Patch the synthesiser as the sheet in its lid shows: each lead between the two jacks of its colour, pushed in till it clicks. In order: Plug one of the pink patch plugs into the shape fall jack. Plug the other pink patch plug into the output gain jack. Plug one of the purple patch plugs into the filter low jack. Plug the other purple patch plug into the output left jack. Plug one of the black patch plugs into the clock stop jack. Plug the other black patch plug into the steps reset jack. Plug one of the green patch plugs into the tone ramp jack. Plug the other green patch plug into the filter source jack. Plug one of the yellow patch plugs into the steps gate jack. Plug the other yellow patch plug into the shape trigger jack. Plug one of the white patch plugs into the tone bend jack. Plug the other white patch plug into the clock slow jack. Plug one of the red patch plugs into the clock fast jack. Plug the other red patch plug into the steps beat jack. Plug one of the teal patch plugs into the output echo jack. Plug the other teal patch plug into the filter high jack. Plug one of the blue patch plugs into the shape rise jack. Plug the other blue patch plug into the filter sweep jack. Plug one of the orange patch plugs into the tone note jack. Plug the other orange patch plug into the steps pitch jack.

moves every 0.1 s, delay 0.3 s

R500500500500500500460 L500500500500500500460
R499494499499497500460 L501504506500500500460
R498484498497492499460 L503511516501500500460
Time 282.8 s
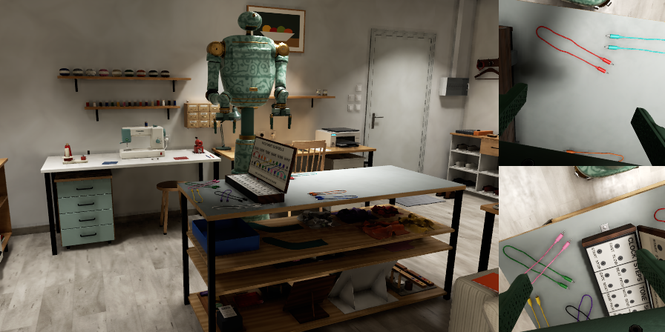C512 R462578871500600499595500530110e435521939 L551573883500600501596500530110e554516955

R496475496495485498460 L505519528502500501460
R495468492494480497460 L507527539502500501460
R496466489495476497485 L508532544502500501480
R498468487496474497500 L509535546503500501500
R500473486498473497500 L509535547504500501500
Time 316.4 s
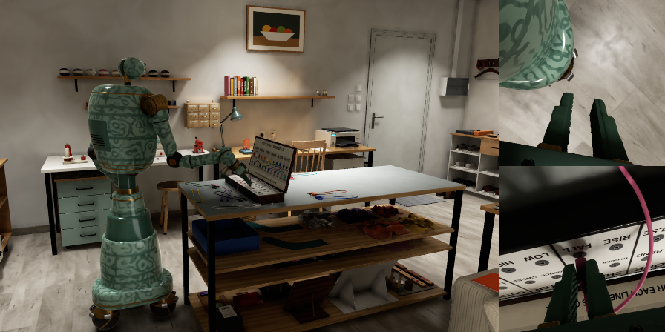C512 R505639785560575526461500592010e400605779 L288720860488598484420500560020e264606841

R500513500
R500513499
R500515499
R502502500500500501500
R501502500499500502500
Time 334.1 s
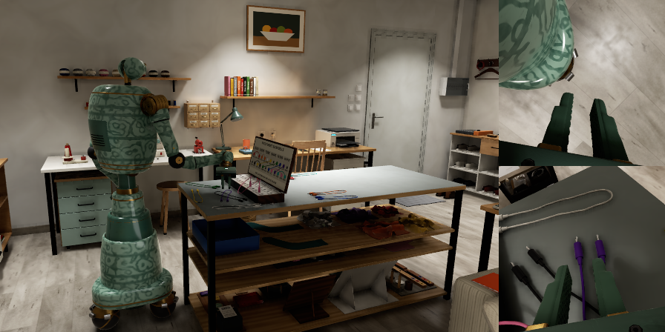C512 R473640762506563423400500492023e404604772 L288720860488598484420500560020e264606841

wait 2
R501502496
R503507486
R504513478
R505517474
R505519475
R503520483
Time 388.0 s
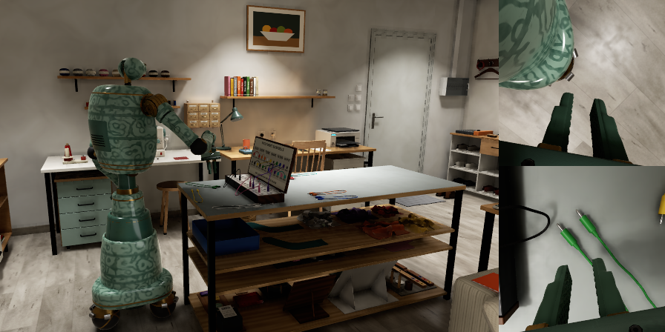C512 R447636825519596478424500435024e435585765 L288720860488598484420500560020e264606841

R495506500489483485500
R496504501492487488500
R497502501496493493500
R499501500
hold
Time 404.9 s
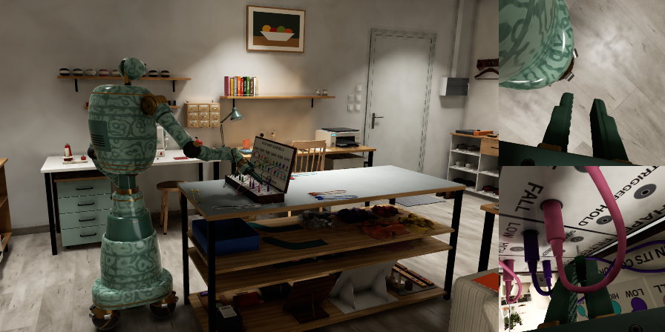C512 R521635781572563471537500593011e429586749 L288720860488598484420500560020e264606841

R500505500
R500505500
R500506500
R499507500
R499508500
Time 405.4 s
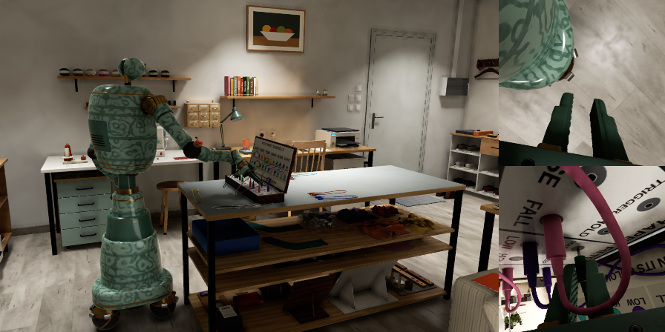C512 R521637781573562471537499593011e429586750 L288720860488598484420500560020e264606841

R499509500
R499510500
R500512500
R500514500
R499516500
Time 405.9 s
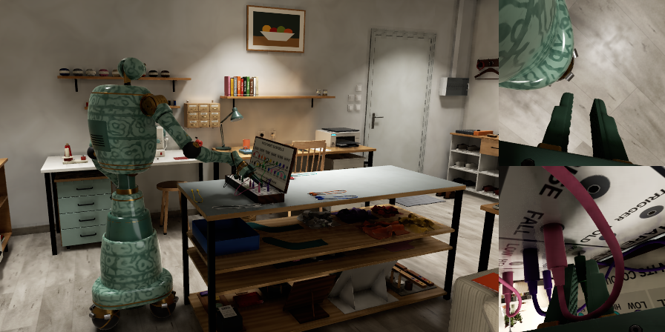C512 R521638781574561471537500593011e429587751 L288720860488598484420500560020e264606841

R500502500501500502500
R500499500
hold
hold
hold
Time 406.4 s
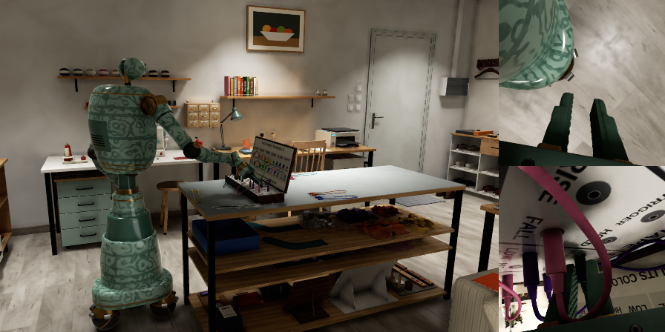C512 R521639781572563471538500593011e428587751 L288720860488598484420500560020e264606841

hold
R499502501501500501500
R499505501
R499506501
hold
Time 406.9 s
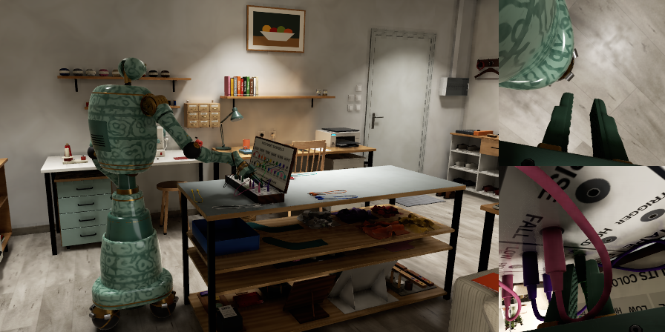C512 R521639781572563471538500593011e429587751 L288720860488598484420500560020e264606841

hold
R499507500
R499509500
R499512500
R499514501
R499514501501499502500
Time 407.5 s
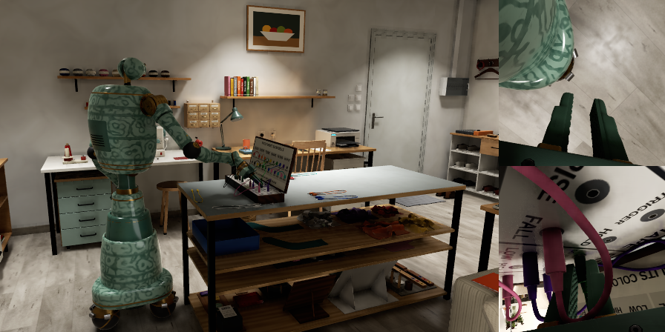C512 R521639781573562471538499593011e428587752 L288720860488598484420500560020e264606841

hold
hold
hold
R499511500
R499508500501499502510
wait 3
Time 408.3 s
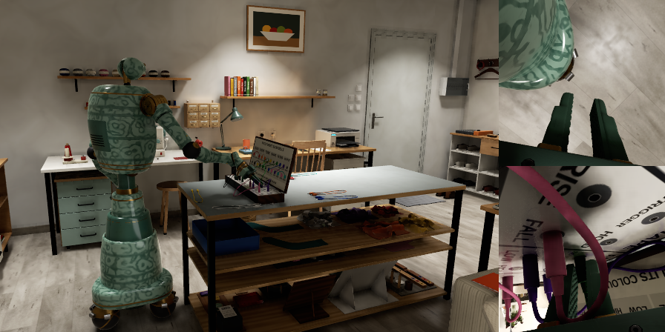C512 R521640781573562471538499593011e428587752 L288720860488598484420500560020e264606841

R498502501
R492496503
R483488506
R472477508500501501503
R465467504501501504500e485503481
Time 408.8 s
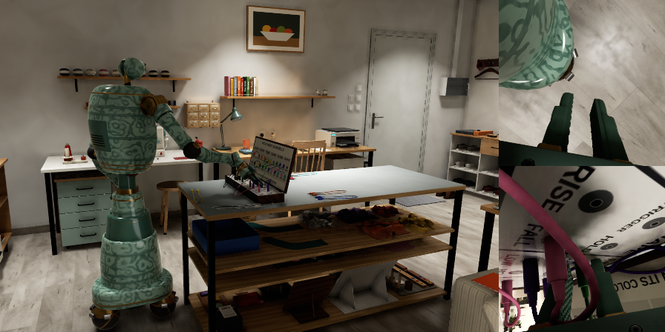C512 R521640782572563472537499593021e428588751 L288720860488598484420500560020e264606841

R468468483504501511500e488493469
R477472460507501519500
R484477448510500524500
R486482448511501525500
R482490457511504526500
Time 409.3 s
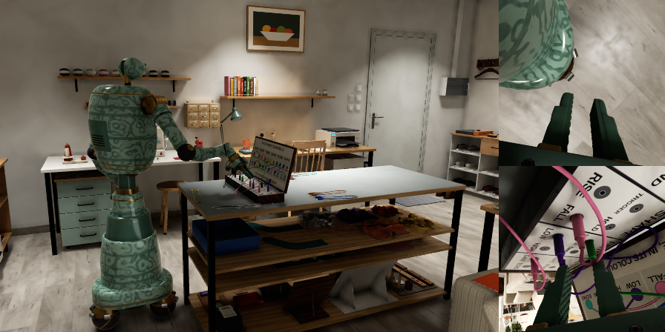C512 R506627779564573474538500593023e421586737 L288720860488598484420500560020e264606841

R477499468512508526500
R472509482512511524500
R467516493512513523500
R463523504513516522500
R460527513514517520500
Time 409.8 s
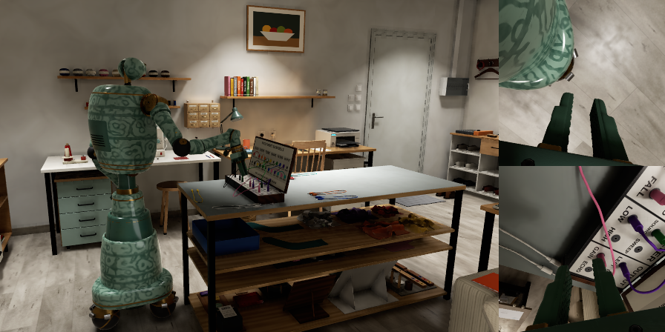C512 R496622756522597491544499590023e420579727 L288720860488598484420500560020e264606841

R457527518515518518500
R456523521516518517500
R454519523517518516500
R452515525517519514500e465517498
R451510526518519513500e457519500
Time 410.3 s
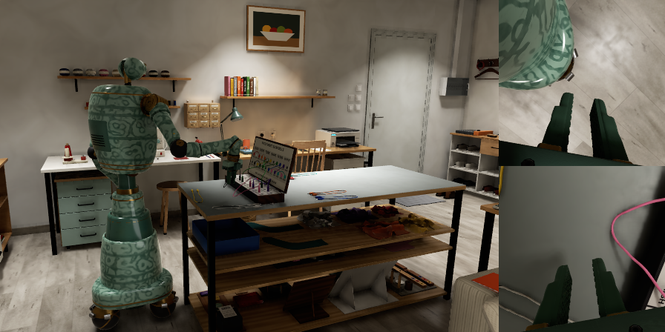C512 R474635761485598516569499572023e413583726 L288720860488598484420500560020e264606841

R450506527520518512500e451518502
R450503528520518510500e444517506
R453501527520518508500e441516511
R461500523517514506500e449511513
R471499517512510504500e462506512
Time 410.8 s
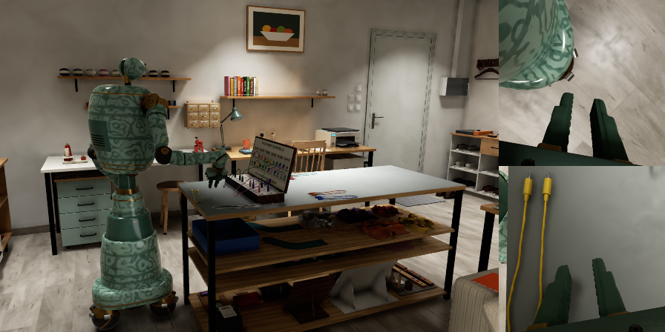C512 R448641775474580554590499544023e388592726 L288720860488598484420500560020e264606841

R485499509506506502500
hold
hold
R500500500
R499500502
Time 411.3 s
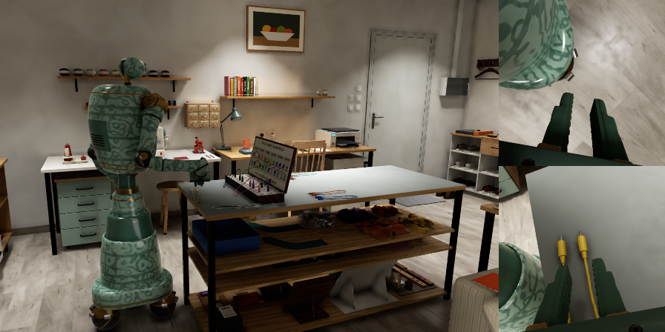C512 R432641784482564575597499524023e371596731 L288720860488598484420500560020e264606842

R498504510500499500500
R497509520
R495513526500499500500
R495515527
R496517520499499500500
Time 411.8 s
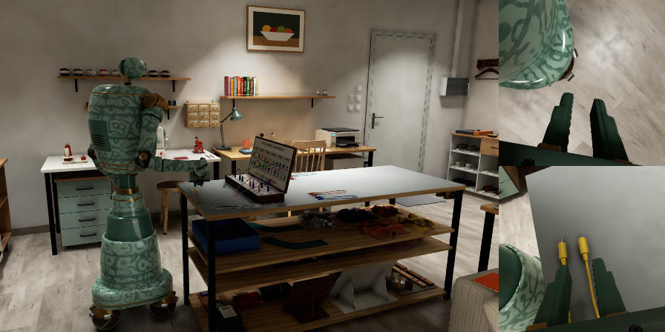C512 R431643787481564575597499525023e371597733 L288720860488598484420500560020e264606842

R497518511
R498514505500500500500
R499509502500500500476
R500504501
hold
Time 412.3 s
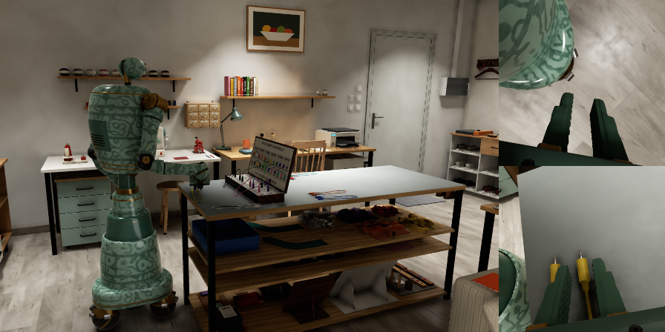C512 R429652797480564574596500526023e371601741 L288720860488598484420500560020e264606841

R499502500
hold
hold
R501490500498499501500
R504478500496497500500
R513465499491491497500e527491478
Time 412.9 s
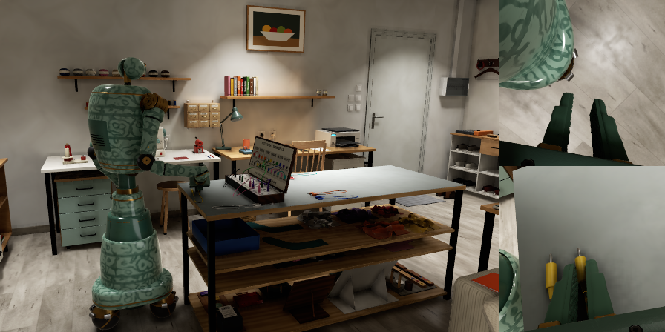C512 R429653797480564574596499526010e371601741 L288720860488598484420500560020e264606842

R522459499485486495500e549486473
R527462500481482493500e564481476
R529468500481480491500
R531471500482479489500
R531472501483478488500
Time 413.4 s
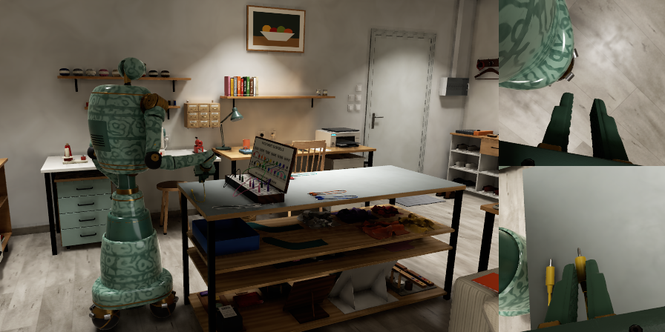C512 R438635798473580553589500545010e390595730 L288720860488598484420500560020e264606841

R530473505487477488500e558470508
R528474509490475488500e550474515
R521475517491475487500e544476520
R513478523491476486500e537481524
R514486525492477484500e526492528
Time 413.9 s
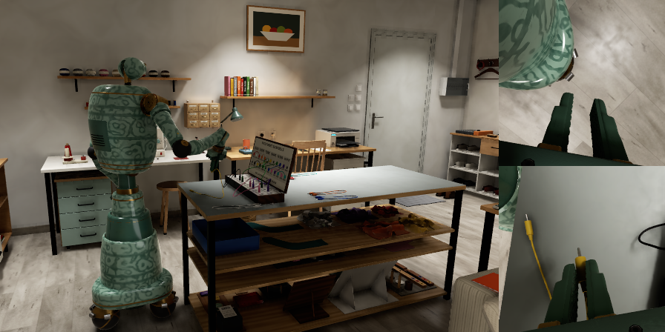C512 R454620800479596517562500578010e425579732 L288720860488598484420500560020e264606841

R518495525493477482500e514505531
R521502525494478480500e503516531
R523505524496478479500e494523529
R524507524498478479500e486527524
R525509523499479479500
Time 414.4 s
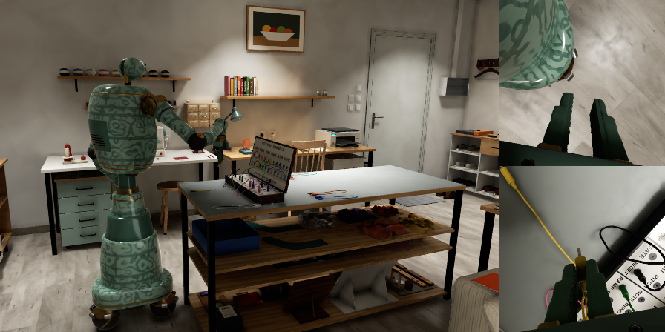C512 R463615813508600498523500597010e436577747 L288720860488598484420500560020e264606841

R525513523501479478500
R525516523503479478500
R525522522505479479500
R524527520506480480500
R516529513505485486500
